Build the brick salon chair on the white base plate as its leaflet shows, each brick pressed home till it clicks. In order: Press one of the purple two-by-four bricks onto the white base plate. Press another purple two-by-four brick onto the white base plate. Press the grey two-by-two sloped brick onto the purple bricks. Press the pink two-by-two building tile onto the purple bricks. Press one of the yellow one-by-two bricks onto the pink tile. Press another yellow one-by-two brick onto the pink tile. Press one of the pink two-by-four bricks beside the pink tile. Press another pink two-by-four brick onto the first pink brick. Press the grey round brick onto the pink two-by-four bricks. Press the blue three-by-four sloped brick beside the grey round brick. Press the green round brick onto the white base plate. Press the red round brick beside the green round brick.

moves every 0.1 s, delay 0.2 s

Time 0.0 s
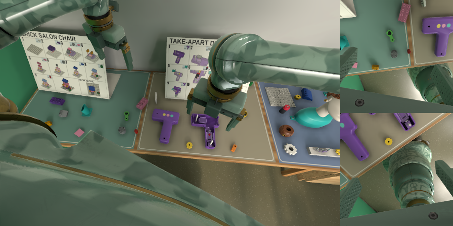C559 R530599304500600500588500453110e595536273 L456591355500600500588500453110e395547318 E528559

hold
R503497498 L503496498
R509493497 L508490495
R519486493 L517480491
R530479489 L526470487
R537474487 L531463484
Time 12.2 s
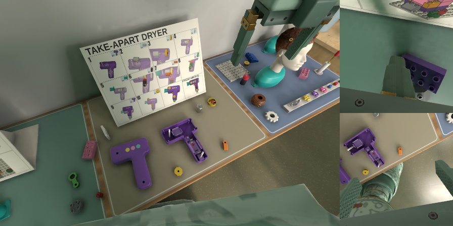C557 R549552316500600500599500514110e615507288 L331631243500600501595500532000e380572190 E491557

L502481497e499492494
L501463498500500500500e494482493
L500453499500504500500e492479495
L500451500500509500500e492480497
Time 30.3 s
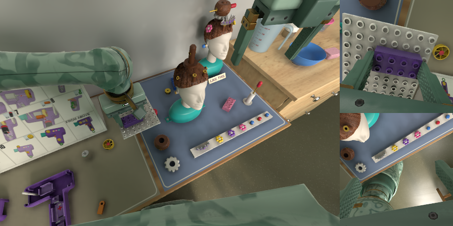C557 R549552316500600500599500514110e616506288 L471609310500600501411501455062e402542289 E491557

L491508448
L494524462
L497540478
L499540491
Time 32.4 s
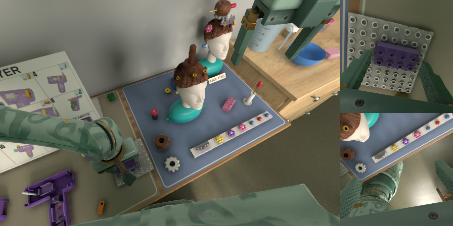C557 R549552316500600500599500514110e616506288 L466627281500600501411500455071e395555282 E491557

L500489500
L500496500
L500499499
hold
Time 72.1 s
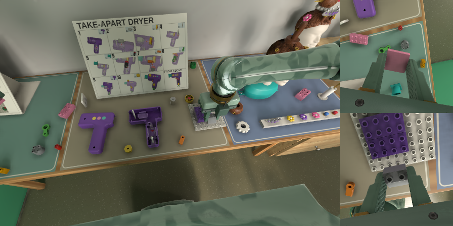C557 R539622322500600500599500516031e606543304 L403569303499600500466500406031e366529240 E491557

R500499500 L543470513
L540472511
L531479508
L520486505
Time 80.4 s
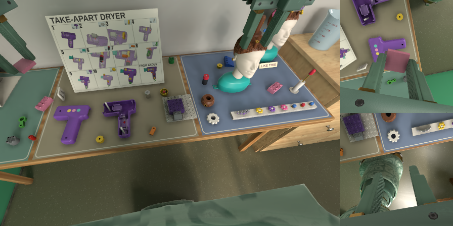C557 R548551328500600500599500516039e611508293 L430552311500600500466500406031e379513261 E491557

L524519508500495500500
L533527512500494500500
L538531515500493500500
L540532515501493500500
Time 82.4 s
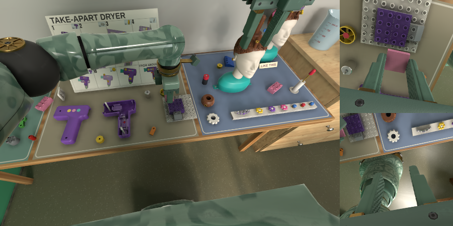C557 R548552328500600500599500516039e611508293 L504614338500600499514499401031e442544300 E491557

L501511501
hold
hold
L500499500
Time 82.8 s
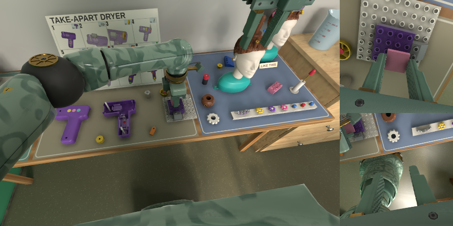C557 R548551328500600500599500516039e611508293 L508622340500600500517500401031e451551298 E491557

hold
L503502497
L506505494
L505511495
L502516498499501500500
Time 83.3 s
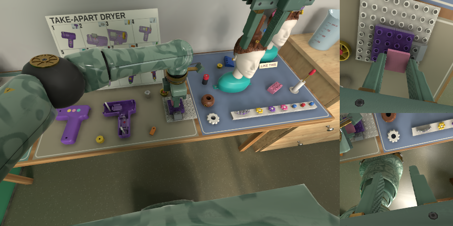C557 R548552328500600500599500516039e611508293 L509622339500600500517500401031e451551298 E491557

L500512500
L500504500
hold
hold
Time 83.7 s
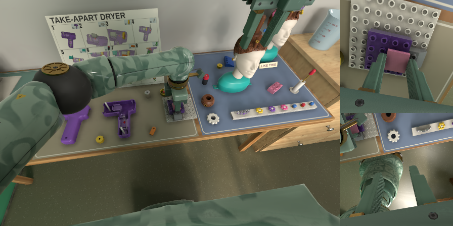C557 R548552328500600500599500516039e611508293 L510627339500600499516499401031e453554297 E491557

L499501499
L500502499501500500500
L500502499
L500502499
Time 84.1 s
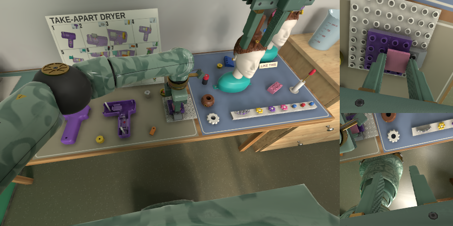C557 R548552328500600500599500516039e611508293 L510628339500600499516499401031e453554297 E491557

L500502500
L501502500
L501502500
hold
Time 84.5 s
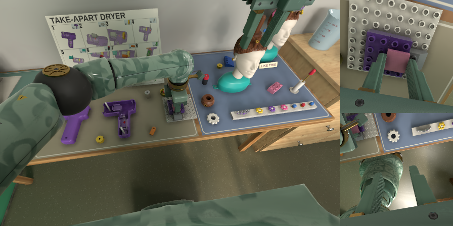C557 R548552328500600500599500516039e611508293 L510629339500600500516500401031e453555297 E491557

hold
L500501500500500500510
L500500500500500500508
L500498500
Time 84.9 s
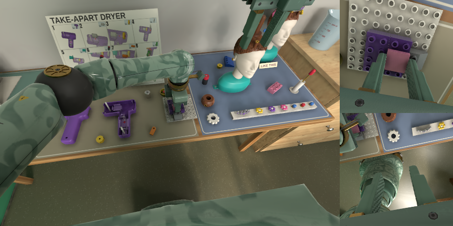C557 R548552328500600500599500516039e611508293 L510629339500600500516500401031e453555297 E491557

L500494499
L500493499
L500494500
L499497500499500500500
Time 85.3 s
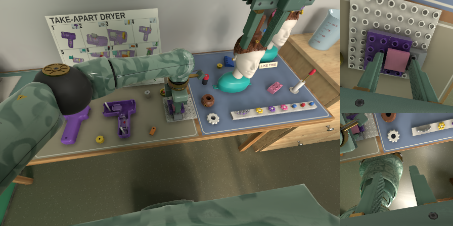C557 R548551328500600500599500516039e611508293 L510628338500600500516500401039e453555297 E491557

hold
hold
L501499499500500500474
hold
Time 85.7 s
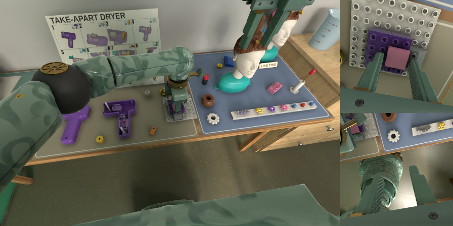C557 R548552328500600500599500516039e611508293 L510627339500600499516499401039e453554297 E491557

hold
hold
L500500500
L500503499
L500506499
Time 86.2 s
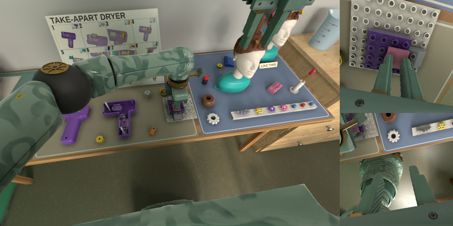C557 R548552328500600500599500516039e611508293 L510627339500600499516499401013e453554297 E491557

L500508499
L499509500
L499510500
L499510500
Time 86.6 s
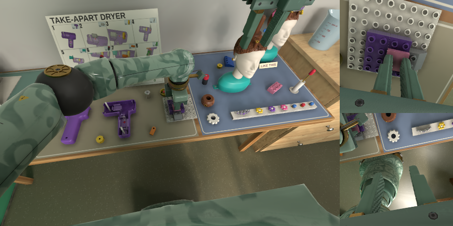C557 R548551328500600500599500516039e611508293 L510629339500600499516499401013e454555297 E491557

hold
hold
L499506500
L499501500
L499494500
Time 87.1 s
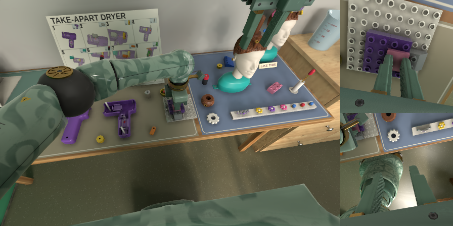C557 R548552328500600500599500516039e611508294 L510629339500600499516499401013e454556297 E491557

L500489500
L500490499
hold
L500499500
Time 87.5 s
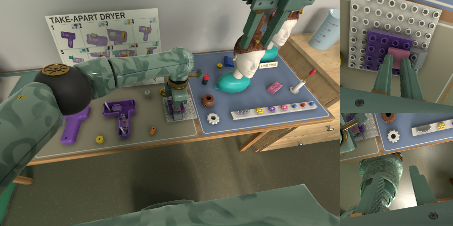C557 R548551328500600500599500516039e611508293 L510627339500600499516499401013e453554297 E491557

hold
L500498499
L499491499
L496483499500500500521e491486503
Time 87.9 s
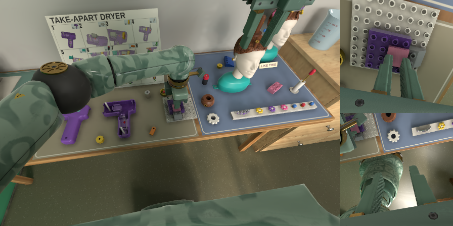C557 R548551328500600500599500516039e611508293 L510626339500600499516499401013e453554297 E491557

L483478495
L467479490500501500500
L455486486500503500500
L448495484500503500500
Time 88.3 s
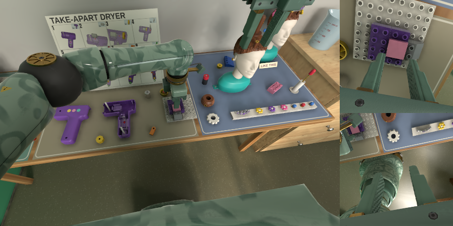C557 R548552328500600500599500516039e611508293 L507620338500600499516499401034e447549299 E491557

L446499484499503500500
L445500484499503500500
L445500484
L445501483499502501500
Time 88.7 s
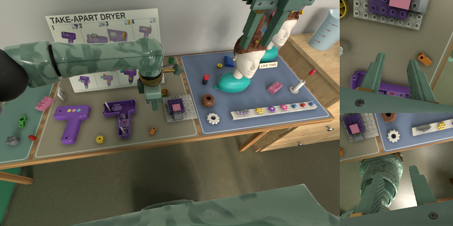C557 R548552328500600500599500516039e611508293 L486616332500600500512500401034e424546298 E491557

L445501483499503501500
L445501483500503500500
L445500483500503500500
L445500483499503500500
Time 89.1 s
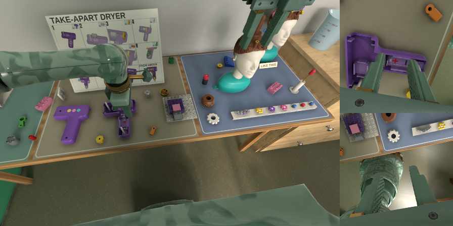C557 R548552328500600500599500516039e611508293 L463616326500600500508500400034e403545289 E491557

L446500484499503501500
L446501484499503501500
L446500484
L446500484500502500500
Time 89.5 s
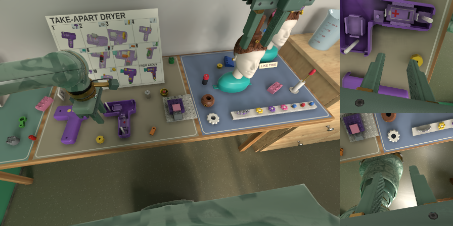C557 R548552328500600500599500516039e611508293 L440617319501600500504500400034e385544275 E491557

L446500484500503500500
L446500483500503500500
L447499483500503501500e483493462
L447499484500503501500
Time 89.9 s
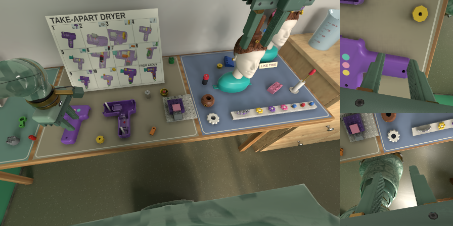C557 R548552328500600500599500516039e611508293 L417617313501600500500500400034e373544257 E491557

L447500484500502500500
L446500484500502500500
L446500484500503501500
L447499484500503501500
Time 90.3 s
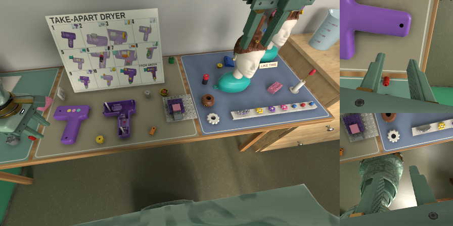C557 R548551328500600500599500516039e611508293 L394617306501600500496500400034e366542241 E491557

L447499484500503500500
L447500484500502500500
L446500484500502501500
L447500484500503501500
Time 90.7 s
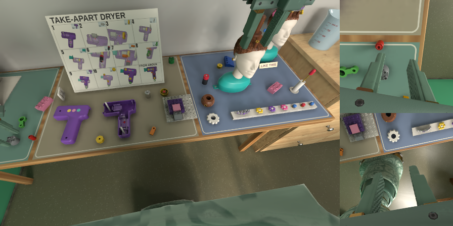C557 R548551328500600500599500516039e611508293 L371616299501600500491500400034e364541230 E491557

L447499484500503501500
L448501484500503501500
L454511486
L463521489500502500500
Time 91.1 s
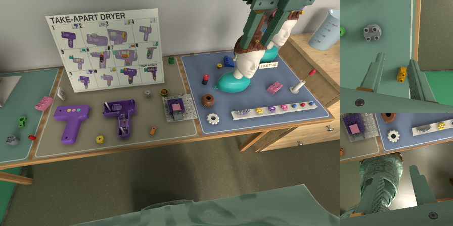C557 R548551328500600500599500516039e611508293 L348617293501600500488500401034e364540225 E491557

L479524494
L493521498
L501512500
L501504500500500501500
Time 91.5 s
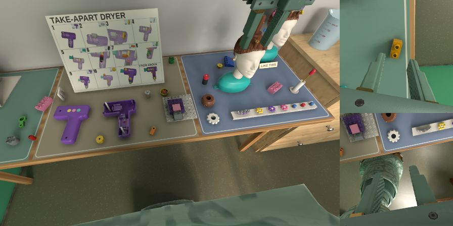C557 R548551328500600500599500516039e611508293 L332624288501600500485500401034e365543229 E491557

hold
hold
hold
hold
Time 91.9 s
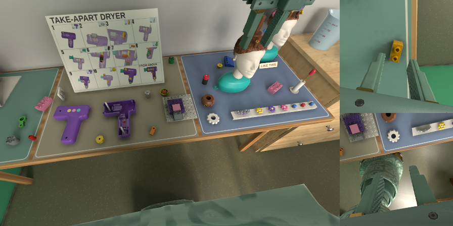C557 R548551328500600500599500516039e611508293 L332627288501600500485500401034e365544230 E491557

L501503500
L502508500500501501500e500500504
L503512500e501499504
L503513501
L501513500500501500500
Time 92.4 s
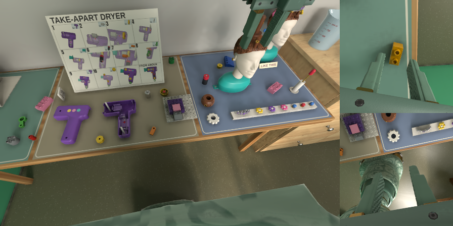C557 R548551328500600500599500516039e611508293 L333630289500600500484500401034e365544231 E491557

L500510500
L500505500
hold
hold
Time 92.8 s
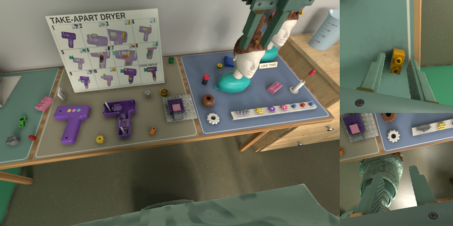C557 R548552328500600500599500517039e611508293 L333635289500600500483500401034e365546233 E491557

L500500499500500500466
hold
hold
hold
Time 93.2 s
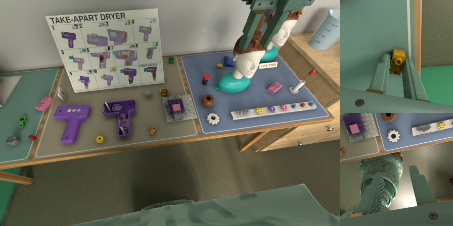C557 R548552328500600500599500516039e611508293 L333635289500600500483500401015e365546233 E491557

L500498500
L500491500
L501482500
L503467500
L507458501500501500500
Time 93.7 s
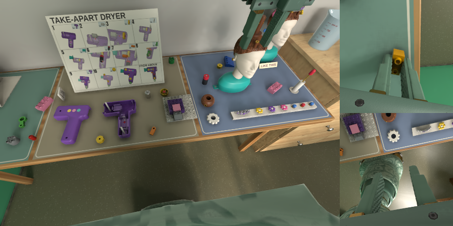C557 R548552328500600500599500516039e611508293 L333633289500600500483500401014e365545233 E491557

L522465506500504500500
L539479512500508499500
L550490515500511499500
L553497515500511499500
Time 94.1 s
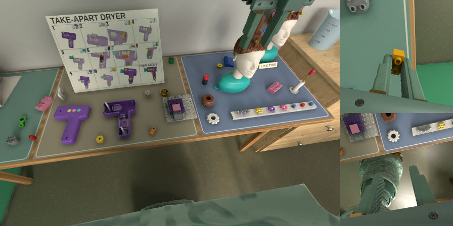C557 R548552328500600500599500516039e611508293 L340618291499600500479500402014e364541226 E491557

L554500515500511499500
L554500516500511499500
L554500516500511500500
L553500516500511500500
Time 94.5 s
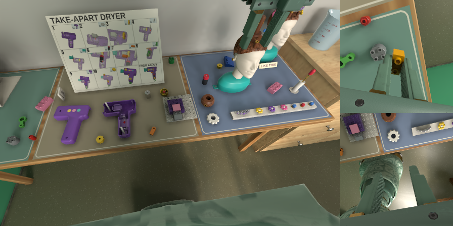C557 R548552328500600500599500516039e611508293 L362617297499600500463500407014e364541227 E491557

L553500516500511499500e503500524
L553500515500511499500
L553499515500511500500
L553499515499511500500
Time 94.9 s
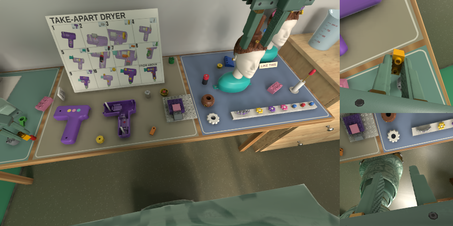C557 R548551328500600500599500517039e611508293 L385617304500600501449500414014e365541235 E491557

L553499516500512499500
L553500516500512499500
L553500515500511500500
L553499515500511500500
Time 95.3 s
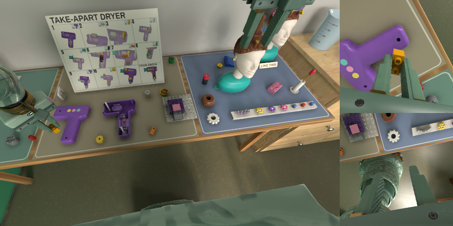C557 R548551328500600500599500516039e611508293 L407616310500600500435500424014e369543249 E491557

L553499515500511499500
L553499516500511499500e527500539
L552500515501511499500
L552499515501511500500
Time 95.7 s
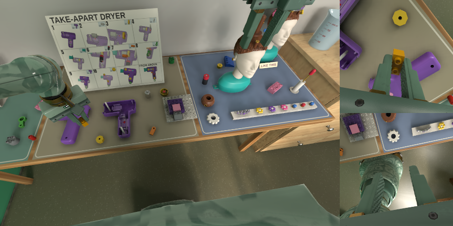C557 R548551328500600500599500516039e611508293 L430617316500600499423499436014e378545265 E491557

L553500515500511500500
L553500515500511500500
L553500515500511500500
L552499515501511499500
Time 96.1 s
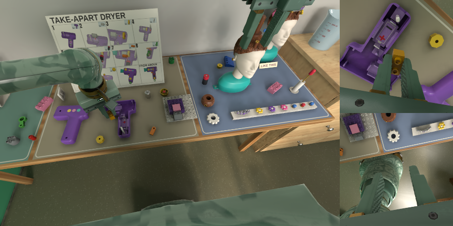C557 R548552328500600500599500516039e611508293 L453617323500600499414499449014e392546281 E491557

L552499515501511499500
L552499516501511499500
L553499516501511500500
L552500515501511500500
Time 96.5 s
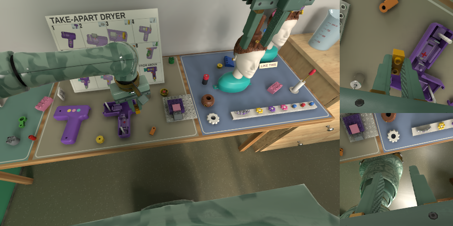C557 R548551328500600500599500516039e611508293 L475617329500600499407500464014e411548293 E491557

L551500515501510500500
L547502514500510499500
L531508509501507499500
L515512505501503500500
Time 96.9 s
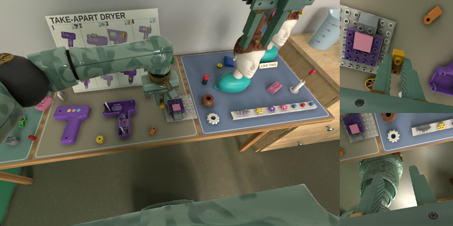C557 R548551328500600500599500516039e611508293 L498617336500600499402499479014e433550298 E491557

L503509502
hold
L499500500
hold
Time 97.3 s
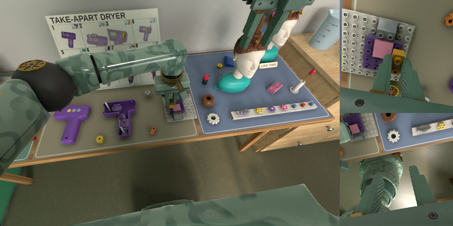C557 R548551328500600500599500516039e611508293 L504621338500600499401500484014e444554298 E491557

hold
L499503500500501499500
L499507500
L499510500
L499511500
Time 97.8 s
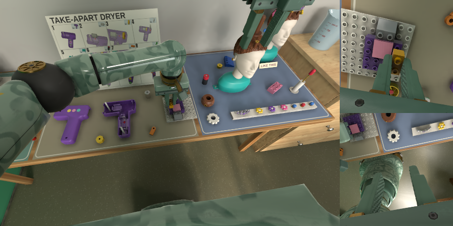C557 R548552328500600500599500516039e611508293 L504622338501600499401500485014e444554298 E491557

L500507500501500500500
hold
L500500499
hold
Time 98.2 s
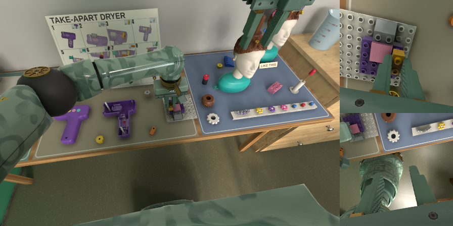C557 R548552328500600500599500516039e611508293 L504625338501600500401501485014e444557297 E491557

hold
L500501500
L500502500
L500503499
L500502499
